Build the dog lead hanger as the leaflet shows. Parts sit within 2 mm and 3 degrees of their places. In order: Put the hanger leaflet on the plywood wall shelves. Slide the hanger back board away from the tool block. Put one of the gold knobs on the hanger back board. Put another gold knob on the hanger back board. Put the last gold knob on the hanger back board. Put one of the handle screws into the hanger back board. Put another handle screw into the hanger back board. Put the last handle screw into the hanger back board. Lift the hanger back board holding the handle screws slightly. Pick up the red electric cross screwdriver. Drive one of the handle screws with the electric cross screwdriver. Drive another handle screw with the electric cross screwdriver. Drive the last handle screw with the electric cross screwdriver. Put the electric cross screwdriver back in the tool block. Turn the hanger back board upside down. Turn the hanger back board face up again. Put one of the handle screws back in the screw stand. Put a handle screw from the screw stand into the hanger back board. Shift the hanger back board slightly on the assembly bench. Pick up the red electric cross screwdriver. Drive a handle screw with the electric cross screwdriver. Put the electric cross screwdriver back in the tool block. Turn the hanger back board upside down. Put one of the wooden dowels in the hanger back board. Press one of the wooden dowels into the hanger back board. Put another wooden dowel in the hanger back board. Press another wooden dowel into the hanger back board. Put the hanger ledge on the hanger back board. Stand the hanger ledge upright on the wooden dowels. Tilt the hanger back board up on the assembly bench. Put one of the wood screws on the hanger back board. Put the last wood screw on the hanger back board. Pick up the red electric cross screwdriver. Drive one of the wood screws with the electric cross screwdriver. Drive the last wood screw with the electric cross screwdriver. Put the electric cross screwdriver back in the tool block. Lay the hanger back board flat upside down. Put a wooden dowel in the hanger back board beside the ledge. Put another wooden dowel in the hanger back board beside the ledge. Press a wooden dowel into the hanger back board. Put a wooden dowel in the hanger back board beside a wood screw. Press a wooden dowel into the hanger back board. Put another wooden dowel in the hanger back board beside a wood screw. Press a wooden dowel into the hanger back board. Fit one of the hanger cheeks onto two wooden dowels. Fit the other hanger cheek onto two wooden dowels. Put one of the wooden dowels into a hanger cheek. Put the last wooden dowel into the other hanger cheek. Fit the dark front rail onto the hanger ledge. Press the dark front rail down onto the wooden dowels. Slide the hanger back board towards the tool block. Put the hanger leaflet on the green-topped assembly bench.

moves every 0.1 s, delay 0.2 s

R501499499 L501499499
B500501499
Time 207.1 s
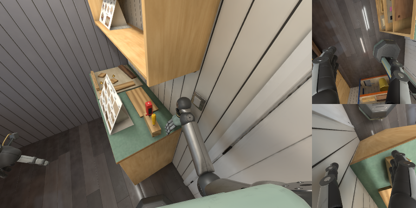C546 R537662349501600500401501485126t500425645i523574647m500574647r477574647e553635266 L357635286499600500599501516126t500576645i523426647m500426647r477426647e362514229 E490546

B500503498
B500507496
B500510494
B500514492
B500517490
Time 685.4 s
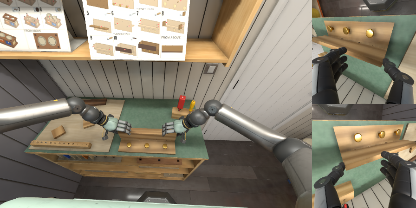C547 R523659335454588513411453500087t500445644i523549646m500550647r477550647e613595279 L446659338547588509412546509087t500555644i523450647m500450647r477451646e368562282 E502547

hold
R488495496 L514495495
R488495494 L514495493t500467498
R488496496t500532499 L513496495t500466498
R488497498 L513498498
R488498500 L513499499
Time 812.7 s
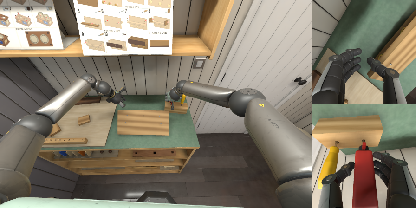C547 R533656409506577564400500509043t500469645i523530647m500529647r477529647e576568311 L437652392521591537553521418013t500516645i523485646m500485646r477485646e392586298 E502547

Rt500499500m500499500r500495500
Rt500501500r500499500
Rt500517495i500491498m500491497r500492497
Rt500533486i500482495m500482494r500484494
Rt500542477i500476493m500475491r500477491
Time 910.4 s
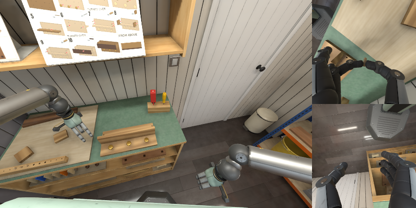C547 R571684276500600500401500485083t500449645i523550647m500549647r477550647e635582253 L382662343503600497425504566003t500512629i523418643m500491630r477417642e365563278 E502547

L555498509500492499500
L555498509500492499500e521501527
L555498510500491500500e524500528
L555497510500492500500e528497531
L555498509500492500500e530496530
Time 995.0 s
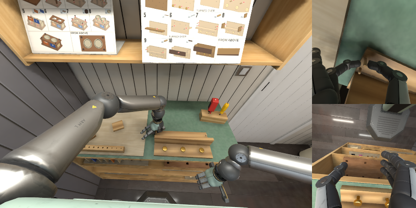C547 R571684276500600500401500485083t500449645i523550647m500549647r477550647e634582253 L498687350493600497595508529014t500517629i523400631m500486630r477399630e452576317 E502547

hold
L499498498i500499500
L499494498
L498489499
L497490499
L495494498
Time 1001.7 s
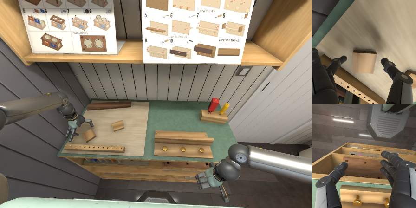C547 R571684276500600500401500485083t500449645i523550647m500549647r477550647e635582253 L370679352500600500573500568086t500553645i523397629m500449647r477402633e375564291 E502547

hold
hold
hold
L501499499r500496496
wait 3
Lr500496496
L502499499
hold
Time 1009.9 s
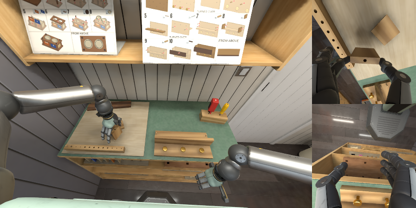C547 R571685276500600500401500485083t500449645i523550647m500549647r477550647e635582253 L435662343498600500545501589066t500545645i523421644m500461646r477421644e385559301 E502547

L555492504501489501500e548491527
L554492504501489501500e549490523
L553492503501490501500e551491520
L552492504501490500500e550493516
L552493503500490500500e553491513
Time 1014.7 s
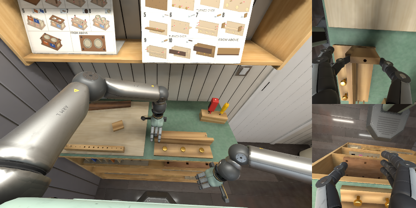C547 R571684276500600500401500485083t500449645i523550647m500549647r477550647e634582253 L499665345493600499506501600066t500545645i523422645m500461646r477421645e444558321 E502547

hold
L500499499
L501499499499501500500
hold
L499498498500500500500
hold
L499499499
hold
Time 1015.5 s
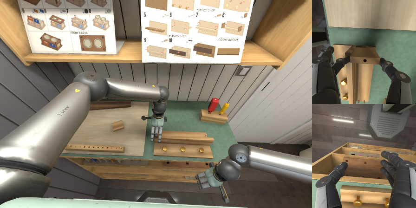C547 R571684276500600500401500485083t500449645i523550647m500549647r477550647e634582253 L499665345493600499507502600066t500545645i523422645m500461646r477421645e445558321 E502547

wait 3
L499500499
hold
L499501499
L499501499
L499501498
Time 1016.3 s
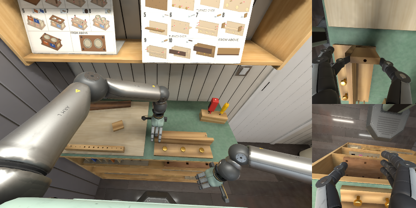C547 R571684276500600500401500485083t500449645i523550647m500549647r477550647e634582253 L499665345493600499507502600066t500545645i523422645m500461646r477421645e445558321 E502547

L499501499
L499502499
L499502499500500499500
hold
L499503499
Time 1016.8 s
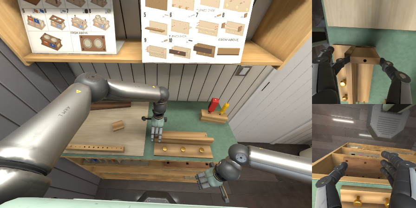C547 R571684276500600500401500485083t500449645i523550647m500549647r477550647e634582253 L499666345493600499507502600066t500545645i523422645m500461646r477421645e445558321 E502547

hold
hold
L499502498
L499502498501500500500
hold
hold
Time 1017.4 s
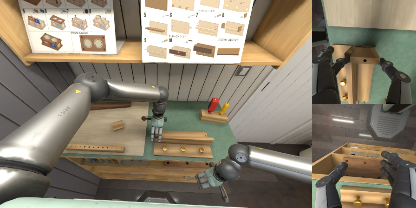C547 R571684276500600500401500485083t500449645i523550647m500549647r477550647e634582253 L499666346494600499507502600066t500545645i523422645m500461646r477421645e445559321 E502547

Lt500493500m500511499
Lt500499500m500500501
Lt500501500m500499500
hold
L499498498
L499489499
L499484499
L499485498
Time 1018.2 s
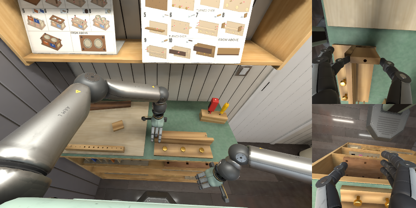C547 R571684276500600500401500485083t500449645i523550647m500549647r477550647e634582253 L499666345494600499507502600069t500547645i523422645m500460646r477421645e444558321 E502547

L498491495t500502500i500492496m500499500r500492496
L498496493500499499500t500505500i500486492m500495500r500486492
L497498488500499498500t500506500i500484491m500492500r500486492
L496499482501499497500t500505500i500487491r500487491
L496500479501499497500i500489492r500489492
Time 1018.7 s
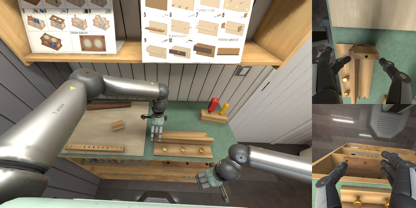C547 R571684276500600500401500485083t500449645i523550647m500549647r477550647e634582253 L499660344495600499506501600072t500548645i523415642m500459646r477415641e442555321 E502547

L496501479500499497500i500495496r500491493
L496501483500499498500t500499499
L497502490t500497499i500496496
L498504495500500499500
L498507498t500498500i500497497
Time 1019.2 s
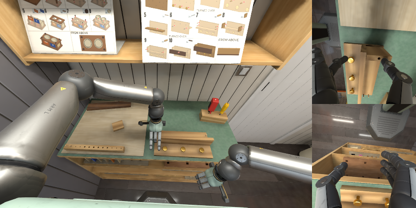C547 R571684276500600500401500485083t500449645i523550647m500549647r477550647e635582253 L498661335499600500505500600083t500553645i523401632m500452646r477399631e434556321 E502547

L498508499
L498509499t500499500
L498512499
L497514499
L497514499t500499501i500496496
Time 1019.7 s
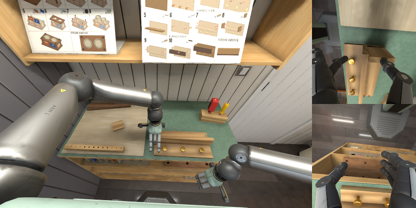C547 R571684276500600500401500485083t500449645i523550647m500549647r477550647e634582253 L497664334500600501504499600080t500550645i523401632m500452646r477398630e433558321 E502547

hold
hold
hold
hold
Lt500500502
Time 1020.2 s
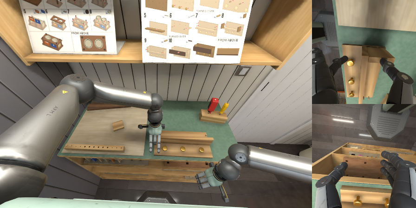C547 R571684277500600500401500485083t500449645i523550647m500549647r477550647e634582254 L497666335500600504504496600079t500549644i523400632m500452646r477398630e433560322 E502547

hold
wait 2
L497512498t500501501
L496515498
L496516499
L496517499
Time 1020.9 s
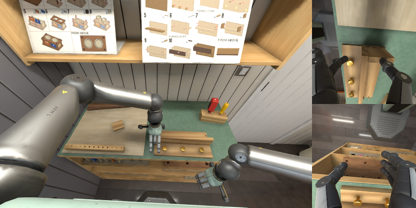C547 R571684277500600500401500485083t500449645i523550647m500549647r477550647e634582254 L497666335501600505504495600079t500549645i523400632m500452646r477398630e433560322 E502547

hold
hold
Lt500501502
hold
hold
L496504499t500505501m500497500e503500500
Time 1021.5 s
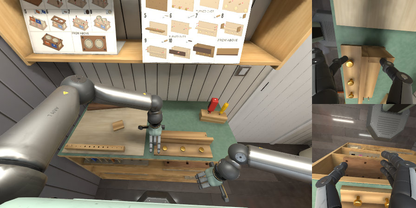C547 R571684277500600500401500485083t500449645i523550647m500549647r477550647e634582255 L498667335501600507504493600079t500549645i523400632m500452646r477398630e433561322 E502547

L497493499e503492501
L498484500t500505501
L499478499t500501500
L494482499t500499499
L487489501499498500500
L479497506500497500500
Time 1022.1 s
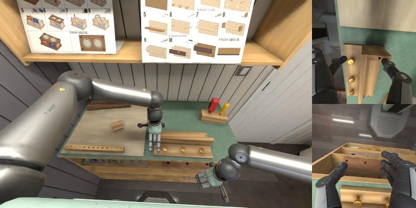C547 R571684276500600500401500485083t500449645i523550647m500549647r477550647e634582252 L497662333500600501504499600087t500554646i523400632m500450646r477398630e433556320 E502547

L473503510500496500500
L463507513500494500500
L456508515500493500500
L451507517500493500500
L448508517500493500500
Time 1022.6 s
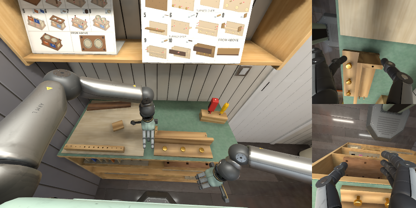C547 R571684276500600500401500485083t500449645i523550647m500549647r477550647e634582253 L487660337500600500499500600085t500553645i523400632m500450646r477398630e422555320 E502547

L447508517500492499500e469500490
L447509518500491500500
L449508519500491500500
L448509518500491500500
L448508518500492500500
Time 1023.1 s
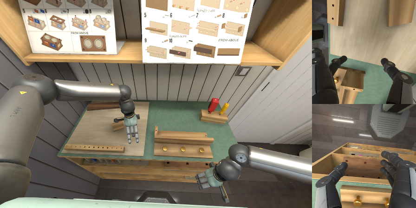C547 R571684276500600500401500485083t500449645i523550647m500549647r477550647e635582253 L461665347500600500485500599085t500553645i523400632m500450646r477398630e405556314 E502547

L448509517500492500500
L449508517501493500500
L450509517501493500500
L459512515500494500500
L469516511500495500500
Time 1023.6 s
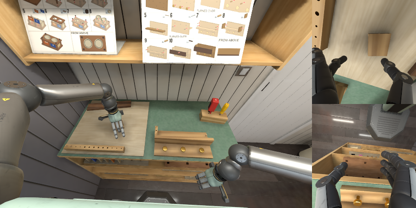C547 R571684276500600500401500485083t500449645i523550647m500549647r477550647e635582253 L431670358500600500469501595085t500553645i523400632m500450646r477398630e394558308 E502547

L483517506
L494515501
L499508499
hold
hold
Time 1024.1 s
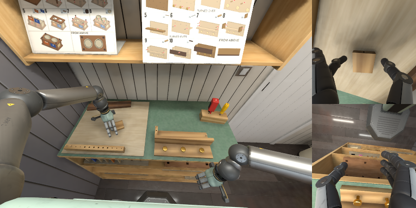C547 R571684276500600500401500485083t500449645i523550647m500549647r477550647e635582253 L417678364501600499462501593085t500553645i523400632m500450646r477398630e394563307 E502547

hold
L500500499
hold
hold
hold
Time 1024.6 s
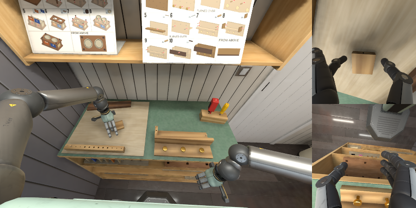C547 R571684276500600500401500485083t500449645i523550647m500549647r477550647e635582253 L416679364501600500462500593085t500553645i523400632m500450646r477398630e394564307 E502547

hold
hold
hold
L501499499
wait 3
L501509498500499500500e507504504
L501518497
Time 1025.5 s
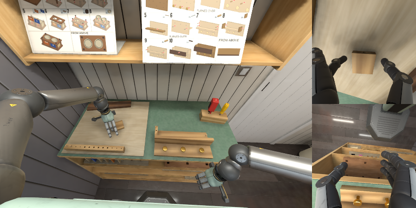C547 R571684276500600500401500485083t500449645i523550647m500549647r477550647e635582253 L417679364501600500462500593085t500553645i523400632m500450646r477398630e394564307 E502547

L501519498500499501500
L500514499
L500508499
hold
hold
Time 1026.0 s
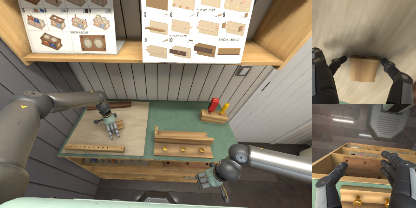C547 R571684276500600500401500485083t500449645i523550647m500549647r477550647e635582253 L417686363500600500461500592085t500553645i523400632m500450646r477398630e397567308 E502547

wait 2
Lt500497500i500497497m500504500
Lt500495500m500506500
hold
Lm500506500
Lt500498500m500505500
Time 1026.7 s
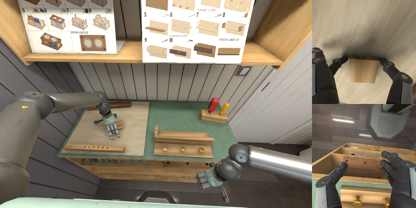C547 R571684276500600500401500485083t500449645i523550647m500549647r477550647e635582253 L417687363500600500461500592079t500550645i523401632m500453646r477398630e398568308 E502547

Lt500498500m500505500
Lt500497500m500505500
Lt500496500m500505500
Lt500501500m500501500
Lt500498500i500498498m500504500r500501501
Li500499499r500504503
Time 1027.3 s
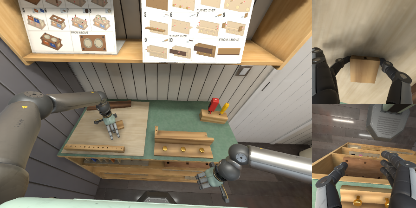C547 R571684276500600500401500485083t500449645i523550647m500549647r477550647e635582253 L417687363500600500461500592069t500547645i523401633m500460646r477398630e398568309 E502547

Lt500497500i500501500m500505500r500505504
L500498499r500505504
L501496499i500499499r500505504
L502491499t500496500i500498498
L503487500r500503502
L504484501
L506482502
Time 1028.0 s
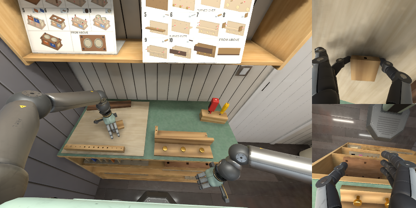C547 R571684276500600500401500485083t500449645i523550647m500549647r477550647e635582253 L418686363500600500461500592069t500547645i523406636m500461647r477405635e397567308 E502547

L510481503
L513482504
L515484505
L517485506
L517488506
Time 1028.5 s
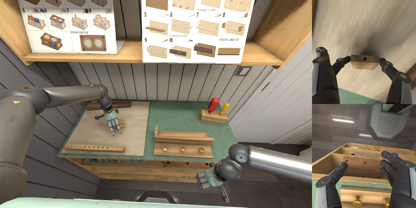C547 R571684276500600500401500485083t500449645i523550647m500549647r477550647e635582253 L423676366500600500461500592068t500547645i523407637m500461647r477407636e397562309 E502547

L517491507
L518493507
L517495506
L515498505
L512500504
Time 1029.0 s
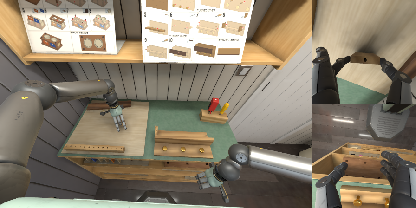C547 R571684276500600500401500485083t500449645i523550647m500549647r477550647e635582253 L432671370500600500461500592068t500547645i523407637m500461647r477407636e403560313 E502547

L508500503
L505500501
L502497499
L500491499
L499487499
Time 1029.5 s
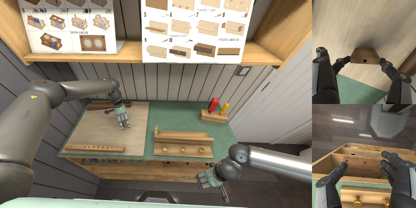C547 R571684276500600500401500485083t500449645i523550647m500549647r477550647e635582253 L437671372500600500461500592068t500547645i523407637m500461647r477407636e409561315 E502547

L499487499
L499491498
hold
hold
L500499499
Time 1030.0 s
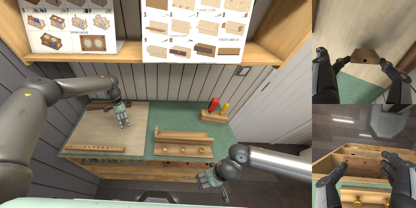C547 R571684276500600500401500485083t500449645i523550647m500549647r477550647e635582253 L437666372500600500461500592068t500547645i523407637m500461647r477407636e407558315 E502547

hold
hold
hold
hold
L508495493500501500500t500494500m500510499
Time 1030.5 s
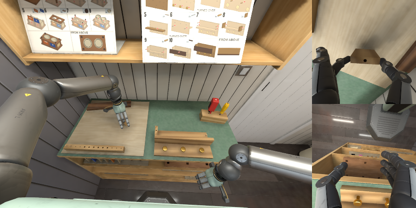C547 R571684276500600500401500485083t500449645i523550647m500549647r477550647e635582253 L437666372500600500461500592068t500547645i523407637m500461647r477407636e407558314 E502547

L519490486500502501500t500489499i500497498m500517497r500504503
L529485479500503501500t500485499i500499500m500521496r500507504e504490503
L535482474500504502500i500501501r500507504e507487503
L538481471499504502500t500484499i500503502m500522496r500507504e511488504
L543479469499505502500t500485499i500504503r500506504
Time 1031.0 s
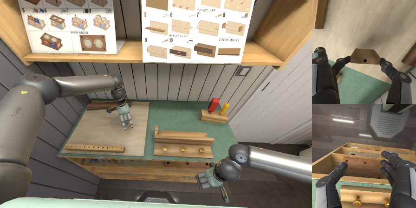C547 R571684276500600500401500485083t500449645i523550647m500549647r477550647e635582253 L447662366499600500464500593066t500546645i523407637m500462646r477411639e407556314 E502547

L542479469499505502500r500506503
L543479469499505502500r500506503e523485508
L541480470499504502500e530477508
L543478469499504502500e535472507
L543480470499505502500e535479505
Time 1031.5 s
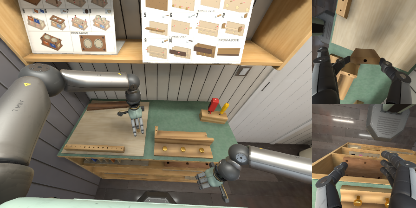C547 R571685276500600500401500485083t500449645i523550647m500549647r477550647e635582253 L470652350494600499472499596066t500546645i523411640m500462646r477420644e414549317 E502547

L545482473499505502500e541483504
L548489482499505502500e551486503
L553495491499505502500e558494501
L554499500498504501500e558503498
L553499506499504501500e558506494
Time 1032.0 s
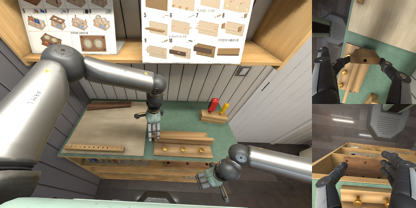C547 R571684276500600500401500485083t500449645i523550647m500549647r477550647e635582253 L495643337490600499481500598066t500546645i523411640m500462646r477421645e436538320 E502547

L543499514500504501500e553506491
L533499518500503500500
L523499517
L514499511500501500500
L506499505
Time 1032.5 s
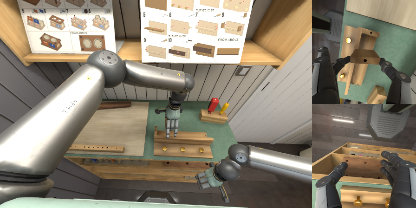C547 R571684276500600500401500485083t500449645i523550647m500549647r477550647e634582253 L517643343488599497487501599066t500546645i523411640m500462646r477421645e464539316 E502547

hold
hold
hold
hold
hold
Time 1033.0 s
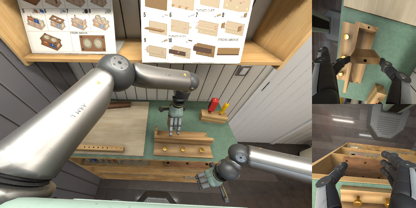C547 R571684276500600500401500485083t500449645i523550647m500549647r477550647e634582253 L521643346488599497488501599066t500546645i523411640m500462646r477421645e471541314 E502547

L498499499
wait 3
B501497499
B502489494
B504477486
B507465479
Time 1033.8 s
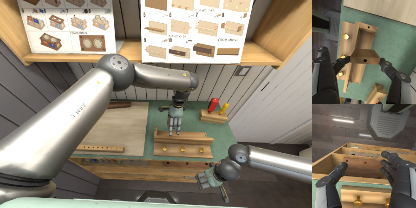C547 R571684276500600500401500485083t500449645i523550647m500549647r477550647e634582253 L522643346488599498488501599066t500546645i523411640m500462646r477421645e471541314 E502547

B508456474
B509450471
B509446468
B509448469
L496498498 B508453471
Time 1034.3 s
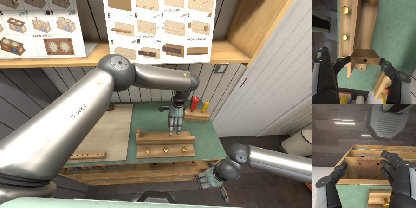C547 R571684276500600500401500485083t500449645i523550647m500549647r477550647e631582254 L522643346488599497488501599066t500546645i523411640m500462646r477421645e467541313 E502547

B508459475
B506469482
B504479488
B501492494
hold
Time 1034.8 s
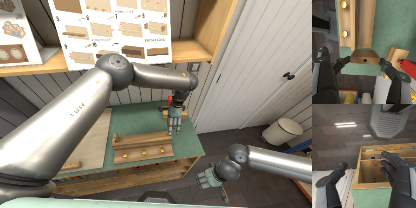C547 R569684276500600500401500485083t500449645i523550647m500549647r477550647e632582253 L520643346488599498488501599066t500546645i523411640m500462646r477421645e468541315 E502547

hold
hold
hold
hold
hold
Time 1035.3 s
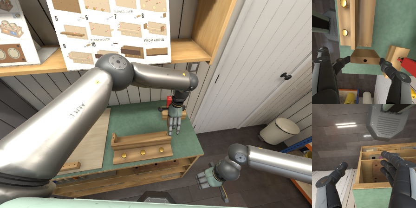C547 R571684276500600500401500485083t500449645i523550647m500549647r477550647e635582254 L521643346488599498488501599066t500546645i523411640m500462646r477421645e471541315 E502547

hold
hold
hold
L496508498
L495517498
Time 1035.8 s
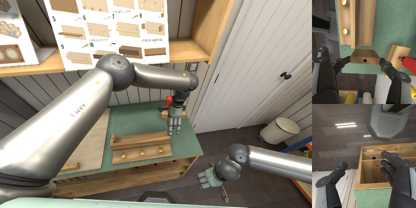C547 R570684276500600500401500485083t500449645i523550647m500549647r477550647e634582253 L521643346488599498488501599066t500546645i523411640m500462646r477421645e470541314 E502547

L493522497500499501500
L493521498
L494520497
L495518497501500500500
L497516497
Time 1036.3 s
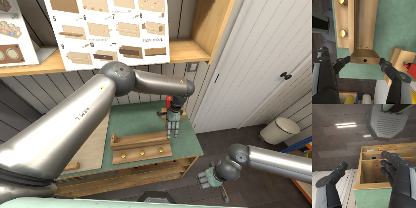C547 R571684276500600500401500485083t500449645i523550647m500549647r477550647e634582253 L518653346487599497487501599066t500546645i523411640m500462646r477421645e470547315 E502547

L499515497
L500514497
L500512497
L499506498
hold
